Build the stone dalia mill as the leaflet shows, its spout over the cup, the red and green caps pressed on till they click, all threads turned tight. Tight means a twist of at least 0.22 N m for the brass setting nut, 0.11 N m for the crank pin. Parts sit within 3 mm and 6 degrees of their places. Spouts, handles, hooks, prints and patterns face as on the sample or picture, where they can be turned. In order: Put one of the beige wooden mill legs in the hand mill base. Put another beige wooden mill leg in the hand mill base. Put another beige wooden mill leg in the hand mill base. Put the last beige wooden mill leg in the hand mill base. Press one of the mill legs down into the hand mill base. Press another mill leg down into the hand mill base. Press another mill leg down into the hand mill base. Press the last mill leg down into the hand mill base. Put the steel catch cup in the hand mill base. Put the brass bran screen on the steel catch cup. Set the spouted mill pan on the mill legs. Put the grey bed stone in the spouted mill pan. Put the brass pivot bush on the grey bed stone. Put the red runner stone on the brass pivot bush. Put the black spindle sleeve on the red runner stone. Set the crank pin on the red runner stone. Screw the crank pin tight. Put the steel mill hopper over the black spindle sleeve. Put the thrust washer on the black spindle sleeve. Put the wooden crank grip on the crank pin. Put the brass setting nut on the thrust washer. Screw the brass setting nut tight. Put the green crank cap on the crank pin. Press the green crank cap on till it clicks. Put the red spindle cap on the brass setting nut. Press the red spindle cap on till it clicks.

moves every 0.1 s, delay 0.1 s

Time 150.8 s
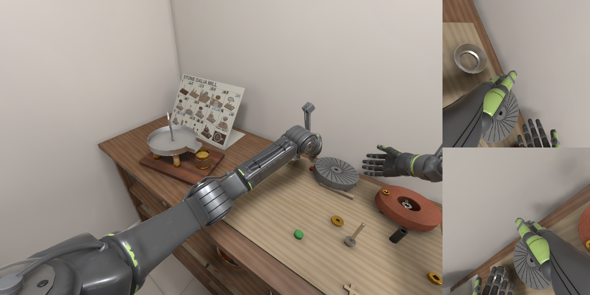C535 R614590369430516570562563547029t556604574i527644596m504653602r482645597l460623585e598589258 L600589376599516496507437422030t555396574i526356597m504347602r482355598l460377585e493590318 E528536

hold
L499499499
hold
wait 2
R498503500 L499502500
R498508500501501500500 L500507501e499498502
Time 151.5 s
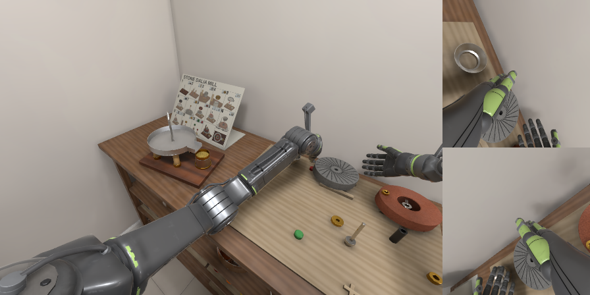C535 R614590370430516570562563547029t556604574i527644596m504653602r482645597l460623585e598589258 L600589375599516496507438422030t555396574i526356597m504347602r482355598l460377585e494591316 E528536

R498513500 L500512500e496499504
R498515500 L499514500e494500504
R497515500 L499515499e496500502
R497513500 L499513499e497500501
R498508500 L499508498e498499502
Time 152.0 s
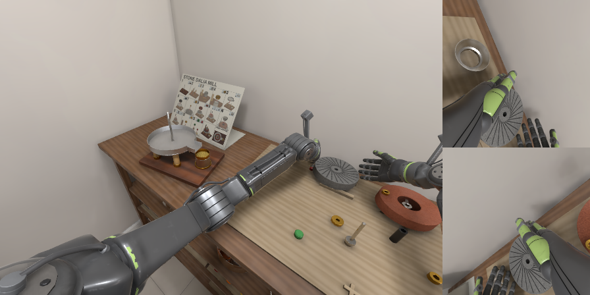C535 R613597370431515571562563547029t556604574i527644596m504653602r482645597l460623585e597592257 L601596376599516496507438422030t555396574i526356597m504347602r482355598l460377585e492591318 E528536

R498503500 L500503498e499497502
R494499501500499501500 L502498497500500499500e502495502
R490498502500499502500 L505498495499500498500e503494501
R486498504501499503500r500499502 L509497493499501497500r500499499e505493501
R482499506502498504500r500499502 L512496491498502496500e507491501
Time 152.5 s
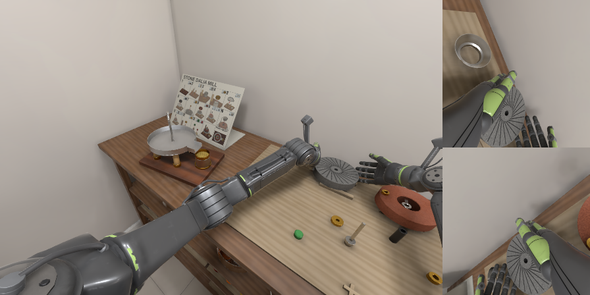C535 R612600371431515571561563547029t556604574i527644596m504653602r483647594l461625582e596593258 L603598375599515497507437423030t555396574i526356597m504347602r483353595l461375583e491590319 E528536

R481499507r499498503l499498503 L513496491498502495500r499501502e507492499
R481499507502497504500r498495506l499494507 L513496491r498504505l499505507e507494498
R482499507502497505500m501499502r498493509l499492510 L512497491l498507509e506496498
Rm501499502r498493510l499490512 L511497491498503494500r498507509l498507509e505497499
Rr497492511l498490513 L510495491r498508510l498507509e503497499
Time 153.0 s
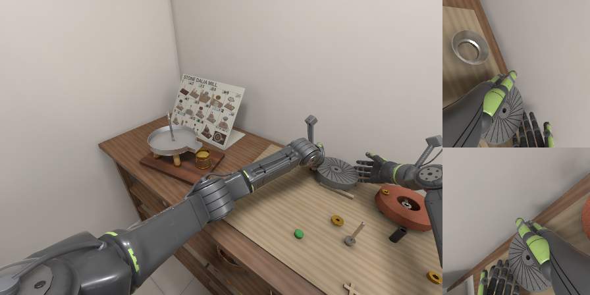C535 R610599372431516571562563547030t556604574i527644596m504655600r484652588l461629576e595593259 L605598375599516497508437423030t555396574i526356597m504346601r483349589l461371578e493586321 E528536

R485497505m500498503r497490513l498489514 Lr498508510l498507509e503498499
R485496504503497506500r497487516l498488515 L511493490499504493500r498509510l498507509
R485494504504497506500m500499502r498486516 L510492490r499509510l498508510e503498499
R485492504m500497503r498485516l499488514 L510489489499504492500r499509510l499510511e502498499
R485490504m500499500r499485516l499489513 L509487489r500509509l500510511
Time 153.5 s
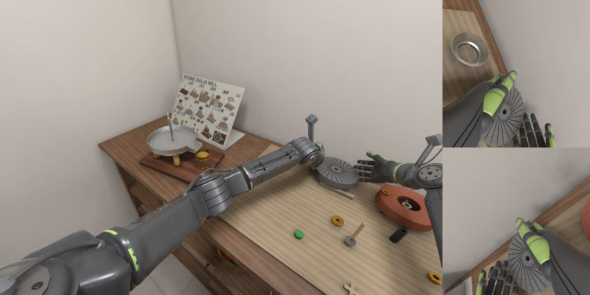C535 R610599372432517571563562547029t556604574i527644596m505653603r481650591l458627579e595593258 L604598375599517497508438422030t555396574i526356597m504346602r480351592l458373580e491584322 E528536

R484487504m499500500r499487514l500488513 L509484488l501510511
R484484503m499503496r500487514l502488514 L509481487r502507507l502511512
R485483502r501486514l503487514 L509481488r502507507l504514515
R486483502504497505500m500500499r503486515l503486515 L509482488r502508508l504515516
R485487503r503486515l504486515 L510485488r502508508l505516517
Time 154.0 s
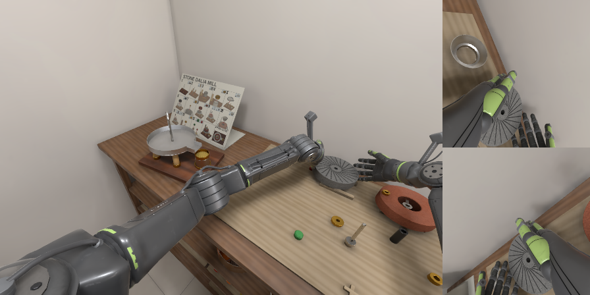C536 R610597371431516571562563547028t556604574i527644596m504650606r480647594l456625581e596592257 L603595375599516497507438422030t555396574i526356597m504346602r481352593l456373579e489584323 E528536

Rm500504495r503486514l505485515 Lr502509509l505516517
Rm500505494r503485515 L511488488499503493500r502509510l506517517
Rr502485515l505485514 Lr501509510l506517517
Rr502485514l506484514 Lr501510511l507518517
Rl506484514 Ll507518518
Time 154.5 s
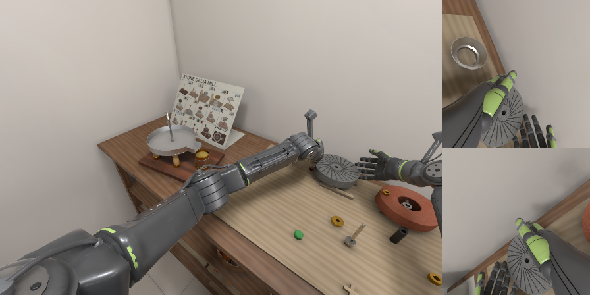C536 R611596371431516570563562547028t556604574i527644596m504650606r482645597l457623584e596592257 L603595375599516497508438422030t555396574i526356597m504346602r483354594l457374581e489583323 E528536

Rm500499500r501485513l506485513 Lr500510511l507518518
Rl506485513 Lr499510511l506519518
Rm500504495r500487512l506485513 Lr498510511l506518517
R482490505m500506493 Lr498511511l506519517
R483489504r499487512 L512486484r498511511l506520517
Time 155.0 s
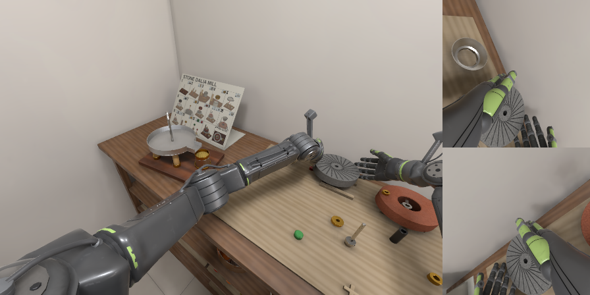C536 R611596371431517571563562546027t556604574i527644596m504648609r484644598l460622586e596592257 L603595375599517497508438422030t555396574i526356597m504346602r484354596l460375583e489583323 E528536

R483487503 L512484483498504491500r497511511l506520517
R482485501m500499500r498487512 L511483482r497511512l505520517
R481485500 L510482481
R480486499 L510483480r496510511
R479486498m500505493r498488512 L509484480r497511511
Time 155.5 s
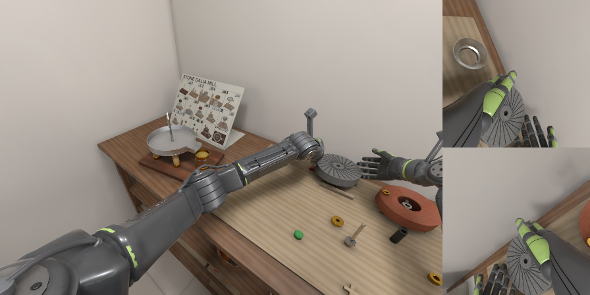C536 R611594369431517571563562546026t556604574i527644596m504647609r483644598l460622585e597593255 L602592373599516497508438422030t555396574i526356597m504346602r483356598l460377585e487584324 E528536

R479487498 L509486479r497513512
R480488499 L510487480r497510509
R481490501l505485514 Lr497509508l506518515
Rr499487512
Rl505485514 Lr497509508l506517514
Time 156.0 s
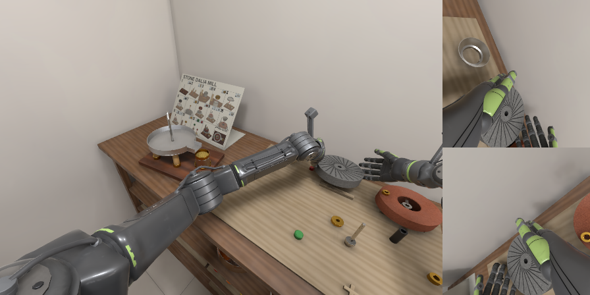C536 R610593366431517571563562546028t556604574i527644596m504650606r483645598l460623585e598594253 L600591371599516497508438422030t555396574i526356597m504346602r483356599l460378586e485586324 E528536

Rr498487512l505485513 Lr497508507
Rr498487511l505486513
R481490504r498489510 L511488486
R479489501r498488510 L508487483
R477489497 L505486480l506517514
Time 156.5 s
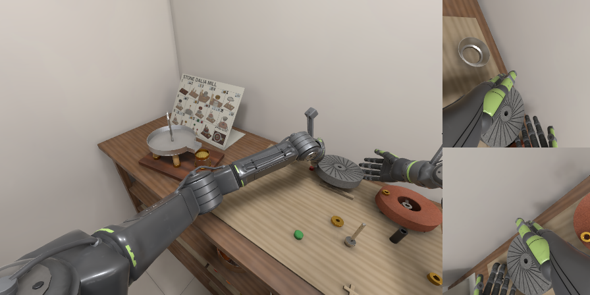C536 R610593366431517570563562547028t556604574i527644596m504650606r483645598l460623585e598594253 L600591370599516497508438422030t555396574i526356597m504346602r483356598l460378586e485586324 E528536

R475489493 L503485476
R473488491r498487512l506485513e498510494 L501485475l507516514
R472487490r497488511 L500486474e494506500
R472487490r497488512 L500485474e494506500
R473487491 L500485475
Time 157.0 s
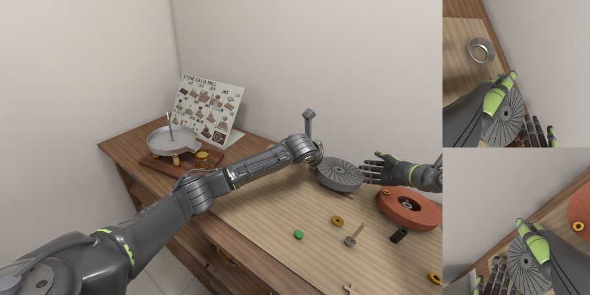C536 R605591360431517570563562547028t556604574i527644596m504650606r483644598l460623585e599599248 L595589364599516497508438422030t555396574i526356597m504346602r483356598l460377585e479589326 E528536

R473488490r497487512 L500486475
R473488490r498488511 L500486475l506516514
R473488490 L501486476
R475488493 L502486478
R478489496 L504488481l506516514
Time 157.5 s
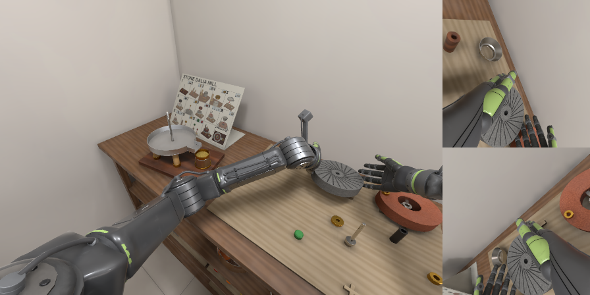C536 R599589353431517570563562547028t556604574i527644596m504650606r483645598l460623585e600603242 L590587357599516497508438422030t555396574i526356597m504346602r483356598l460377585e474592326 E528536

R480492500 L507489485
Rr497489511 Ll506516513
hold
Lr496508509
Rr498489511
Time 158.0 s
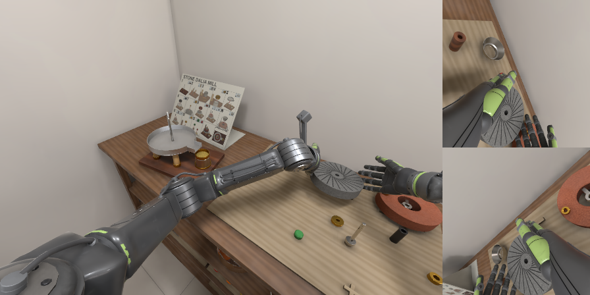C536 R598588351431517570563562547028t556604574i527644596m504650606r482645598l460623585e600604241 L588586355599516496507438422030t555396574i526356597m504346602r482355597l460378585e473593326 E528536

Rr498489510 L510490489499504493500
R484491502504494506500r498490510 L510490489499506493500
R482491501504493506500 L508489488498507492500r498510510
R479489501r498488511 L505488487498506492500
R474487500r498488511 L501486485l506516514
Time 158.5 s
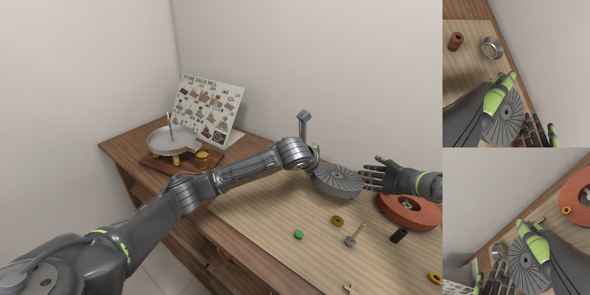C536 R597588351429517568561563549028t556604574i527644596m504650606r482646596l460623585e600603241 L588586355598516493505438422030t555396574i526356597m504346602r481354597l460378585e472592327 E528536

R471486498r499488511 L497483484r498510509
R468485497504496506500r499487512 L495482484
R468484497 L495483484r499509509e492502501
R468484497 L495484484
R469485497l505485513 L495483483l506515513
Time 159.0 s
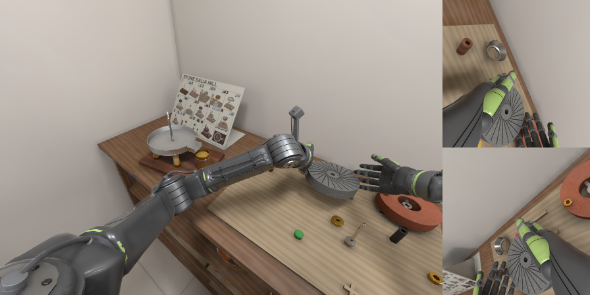C536 R591584348428516568561562549028t556604574i527644596m504650606r482645596l460623585e600604240 L581582352598516493505438422030t555396574i526356597m504346602r482355597l460378585e467592329 E528536

R469486497 L495483484r498510510
R471486498r499487513 L497484485
R474488499 L500487486
R479490500l505486513 L505489487r499510510
hold
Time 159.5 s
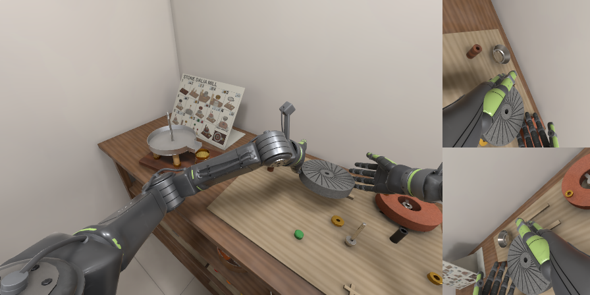C536 R584580345428517568561563549028t556604574i527644596m504650606r482645597l460623585e599605241 L574579349598516493505438422030t555396574i526356597m504346602r482354596l460377585e461592330 E528536

hold
R485488502504496506500r499486513 L510486490499505492500r499511511
R484481502504495506500 L509479490
R483473502m500499500 L508471489499505492500
R482468501 L507466488
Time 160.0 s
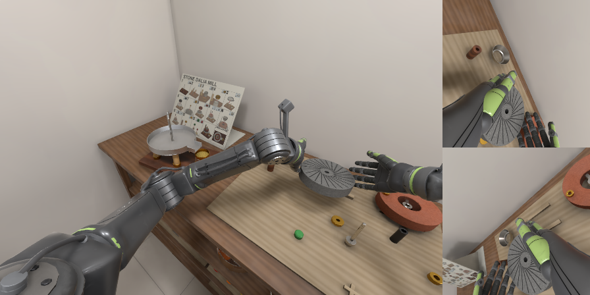C536 R583578345427516567560563550028t556604574i527644596m504650606r482645597l460623586e600604241 L573576349598516492504438422030t555396574i526356597m504346602r482354597l460377585e461591330 E528536

R480464499m500504495 L506462487e508488504
R478463498m500506493 L504461486r498512511
R476462497504497506500r499486513 L501462485
R474463496 L499463485498505493500r498512512
R472464494504498505500m500499500 L497464483
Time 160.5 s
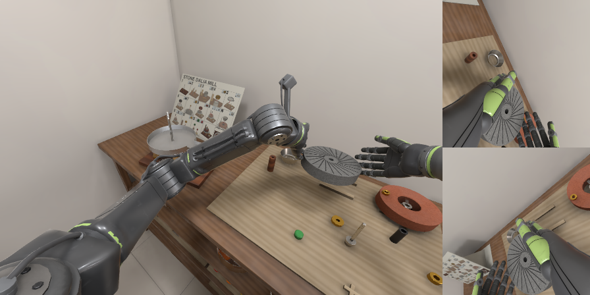C536 R581563343428516567560563549028t556604574i527644596m504651606r482645597l460622586e602596247 L570562348598516491503438422030t555396574i526356597m504346602r482355597l460377585e462583333 E528536

R470465492 L495464482499506492500
R468466491505498506500r498486513l505487512 L493465481499506492500e497491503
R467467491505499506500m500506493 L491465480499506493500r499513512l506514513
R465468489504499505500r498485513 L489467479498506493500
R464470488504498505500m500506493e493489514 L488470478498506493500
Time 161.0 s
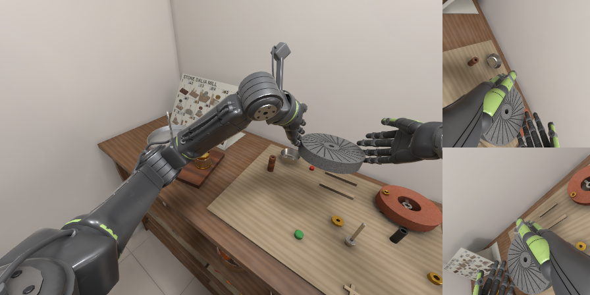C536 R572547338431516570562563547027t556604574i527644596m504649608r482645597l460623586e602587254 L562546342598516487500437422030t555396574i526356597m504346602r482355597l460377586e459573337 E528536

R462476486504499506500r499485513l505487511e492493513 L485476477499506493500
R461483486504499506500m500499500 L484482476499506493500
R466491489504498505500r499485514 L488490479498506493500
R473495493 L496495483r498513512
R481497498505497506500m500505493l506487511 L503497487
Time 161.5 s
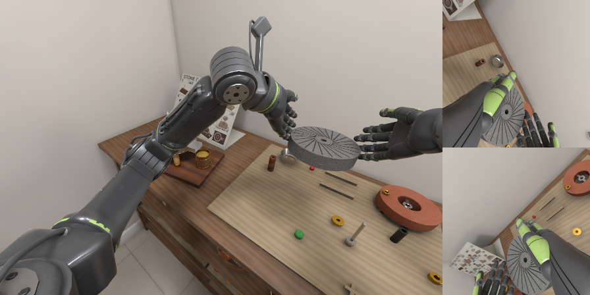C536 R561541331433517573564563545027t556604574i527644596m504648609r482645597l460622586e601583258 L551539337597516484497437422030t555396574i526356597m504346602r483355597l460377586e453570338 E528536

Ll506514512
hold
R487494501504496505500l506488511 Lr497513512
Rr498485514 L509494490
Rl505488511
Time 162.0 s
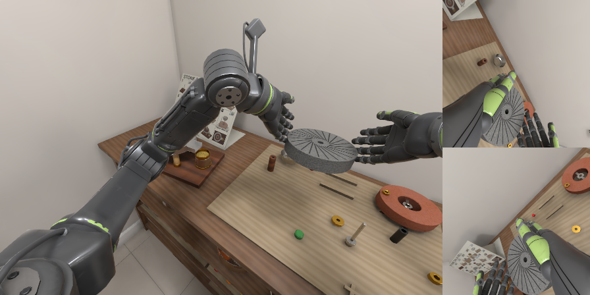C536 R559541330433516573564563545028t556604574i527644596m504650606r483645597l460622586e601583258 L549540336597516483497437422030t555396574i526356597m504346602r483355597l461378586e452571337 E528536

Ll505513512
Rl505487512
hold
Lr498513513l506513512 B501501501
Rr498484515 B501502503
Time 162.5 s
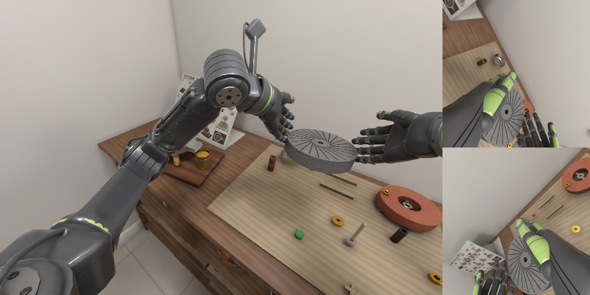C535 R559541330433516573564563545028t556604574i527644596m504650606r482645597l460622585e601583258 L549540336597516483497437422030t555396574i526356597m504346602r482355597l460377585e452571338 E528536

Rl505488512 Ll506513512 B501502504
B501503505
Lr498513512 B502503506
Rl506488511 B503504506
Rl506487512 B503504507
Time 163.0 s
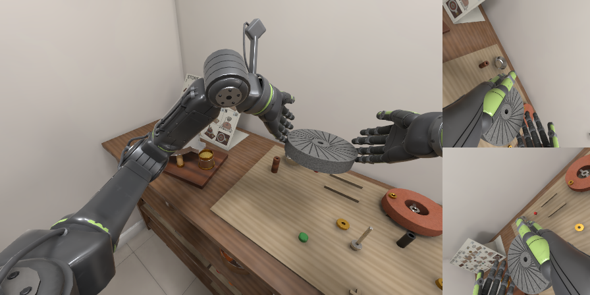C536 R559541330433516573564563545028t556604574i527644596m504650606r482646597l460623585e601583258 L549540336597516483497437422030t555396574i526356597m504346602r482355597l460377585e452571337 E528536

Rr499483515 Lr498514513 B503505508
Rl506488511 B503506510
B503507510
Ll506513511 B504507511
L508494490498504493500 B504507512
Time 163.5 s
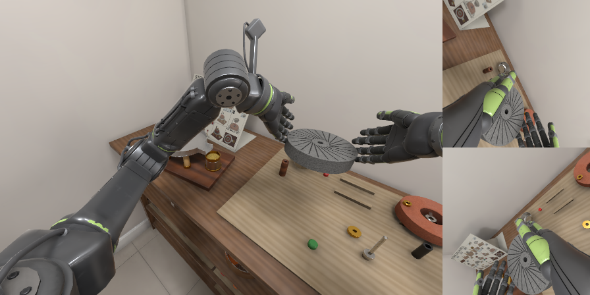C536 R559541330433516573564563544028t556604574i527644596m504650606r483645597l460622586e601583257 L549540336597516483497437422030t555396574i526356597m504346602r482355597l460377585e453571337 E528536

B504507513
Lr499515514l506513512 B504507513
Rl505489510 Ll506514512 B505508513
B505509514
B505509515
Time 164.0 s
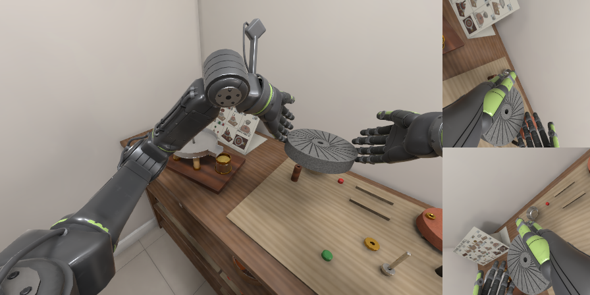C535 R559541330433516573564563544028t556604574i527644596m504650606r483645597l460622586e601583258 L549540336597516483496437422030t555396574i526356597m504346602r482355597l460378585e452571338 E528536

Ll505512512 B505509515
Rl506489510 L509494491 B505509515
B505509515
Rr498483515l506490510 B506509516
B506510516
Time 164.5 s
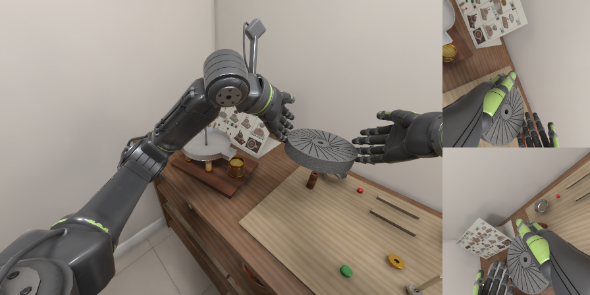C535 R559541330433516573564563544028t556604574i527644596m504650606r483645597l460622585e601583258 L549540336597516483496437422030t555396574i526356597m504346602r482355597l460377585e452571338 E528536

Ll505512511 B506510516
B505510516
Lr499516514 B505509516
B505509516
B505509515
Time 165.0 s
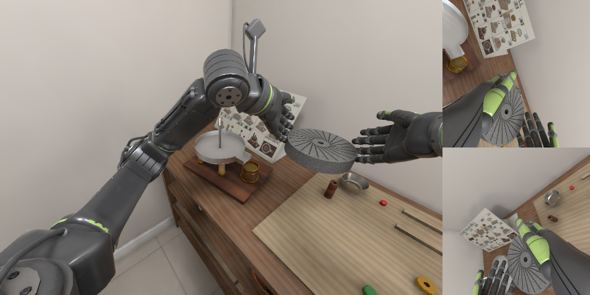C536 R559541330433516573564563544028t556604574i527644596m504650606r483645597l460623585e601583257 L549540336597516483496437422030t555396574i526356597m504346602r482355597l460377585e453571337 E528536

B505509515
Lr498515514 B505509515
Rr498482516 B505509515
B505509514
Ll506512511 B505508513
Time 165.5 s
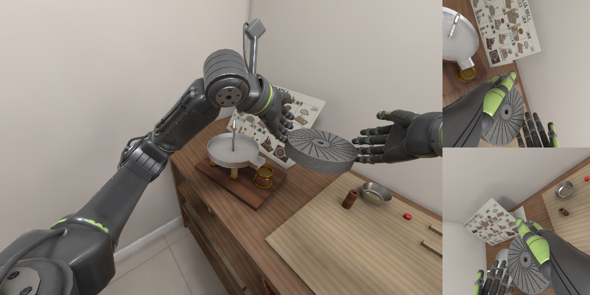C536 R559541330433516573564563544028t556604574i527644596m504650606r483645597l460623585e601583258 L549540336597516483496437422030t555396574i526356597m504346602r482355597l460377585e452571337 E528536

B505507512
Rl505489510 B504507512
Rr497482516 B504507512
Lr499516515 B503506511
Rr497481516 B503506510
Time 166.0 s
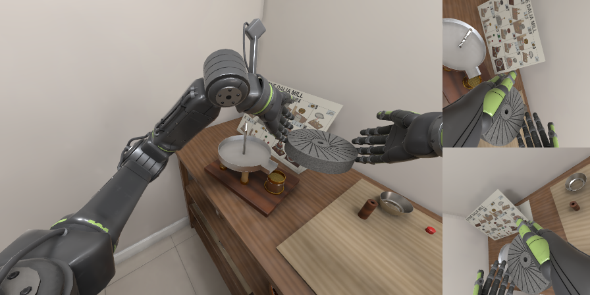C536 R559541330433516573564563544028t556604574i527644596m504650606r482645597l460622585e601583258 L549540336597516483496437422030t555396574i526356597m504346602r482355597l460377585e452571337 E528536

Rm500499500r498481516 Ll505512510 B503506509
Rm500503496 B503505508
Rl506490509 B503504507
Lr498516514 B502503506
Rl506490509 Ll505511510 B502503505
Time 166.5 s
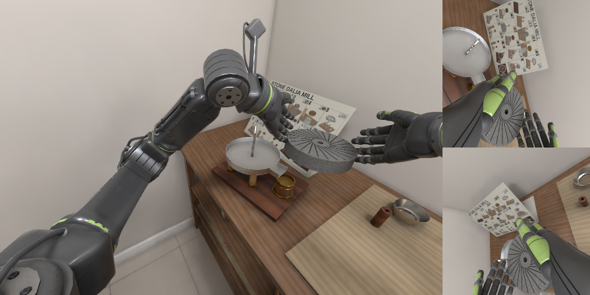C536 R559541330433516573564563544028t556604574i527644596m504650606r482645597l460622585e601583258 L549540336597516483496437422030t555396574i526356597m504346602r482355597l460378585e452571337 E528536

Rl506491509 Lr499516514 B501503504
Lr499516514 B501502503
B501501502
Rl506490510 Ll505510511
B502504506
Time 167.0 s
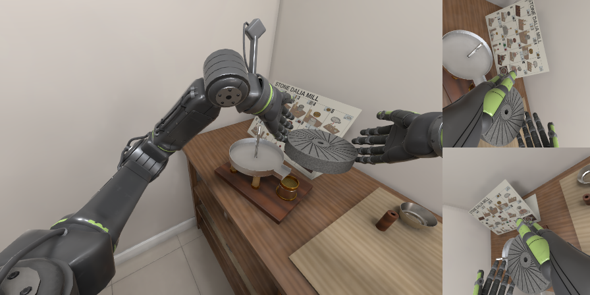C536 R559541330433516573564563544028t556604574i527644596m504650606r482645597l460623585e601583258 L549540336597516483496437422030t555396574i526356597m504346602r482355597l460378585e452571337 E528536

Rr499481517 Ll505511511 B507512521
Lr499517515l505511511 B513523539
Rr498481517 B517532553
B519536558
B518535555
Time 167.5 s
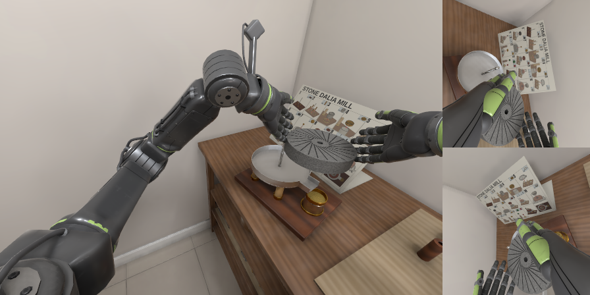C536 R559542331433517573564563544028t556604574i527644596m504650606r483645597l460623585e600583259 L549540337597516483496437422030t555396574i526356597m504346602r482355597l460377585e451572337 E528536

Rr498480517 Ll505511511 B514527543
B508515525
Rr498480517l506490510 Lr499517515l505512511
hold
Lr499517516
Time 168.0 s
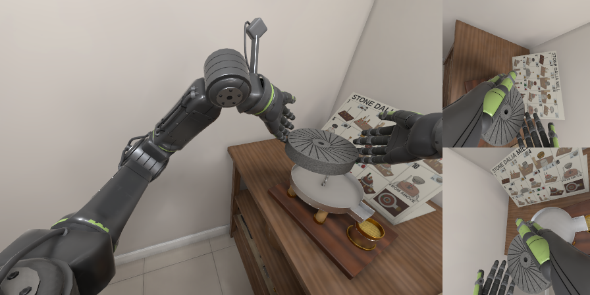C536 R560541329434516573564563545028t556604574i527644596m504650606r483645597l460623585e602583257 L550540335597516483497438422030t555396574i526356597m504347602r482355597l460377585e453571337 E528536

Ll505511510
hold
hold
Ll504511510
Rl506491509
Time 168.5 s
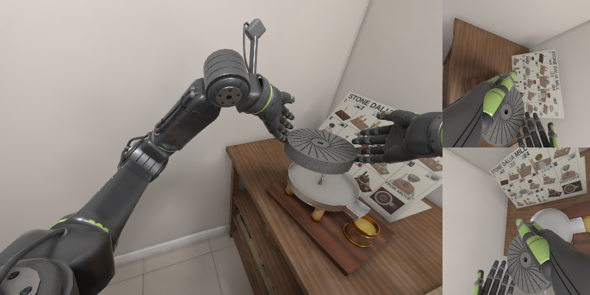C536 R559541330434516573564563544028t556604574i527644596m504650606r483645597l460622586e601583258 L549540336597516483496437422030t555396574i526356597m504347602r482355597l460377585e452571337 E528536

hold
hold
Lr500517515
Rl505491509
R489494503 L510494491
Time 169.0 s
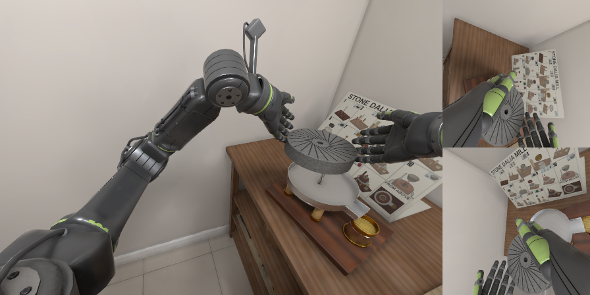C536 R559541330434516573564563544028t556604574i527644596m504650606r483645597l460623585e601583258 L549540336597516483497437422030t555396574i526356597m504347602r482355597l460377585e452571337 E528536

R493494504r497480517 L513493493
R499493508 L519492496
R506492513 L527492501r500517515l505511510
R513491518 L535492506
R519491522 L541491509
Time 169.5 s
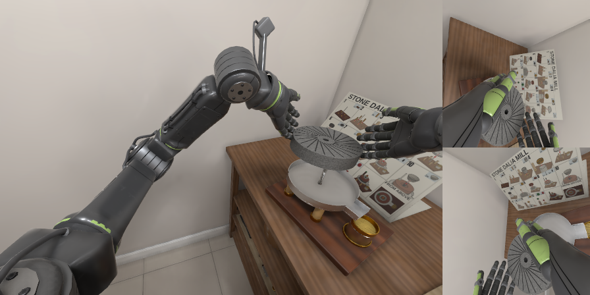C536 R565541334433516573564563544028t556604574i527644596m504650606r482645597l460623586e602583257 L555539339597516483497437422030t555396574i526356597m504347602r482355597l460378586e455571338 E528536

R518495521506497504500r498480517 L541494508500504492500
R512501516509496502500 L535500503502504490500l505511510
R503505511509496501500 L525505497503504490500
R494504506 L517504492501504491500l504511511
R488502504l506492508 L511501490
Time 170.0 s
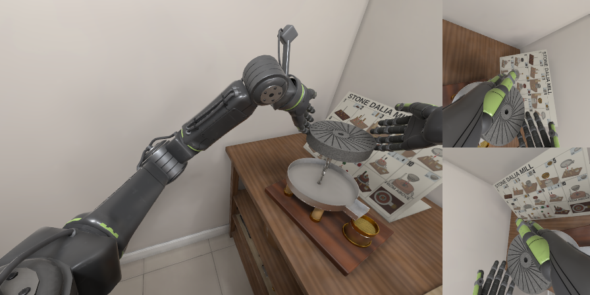C536 R578543341434516573566558547028t556604574i527644596m504650606r482645597l460623585e603584254 L568542346598514483494441420030t555396574i526356597m504347602r482355598l461378586e463572336 E528536

Ll504510510
R485495503505496505500
R486494502r499480517 Ll504509509
hold
hold
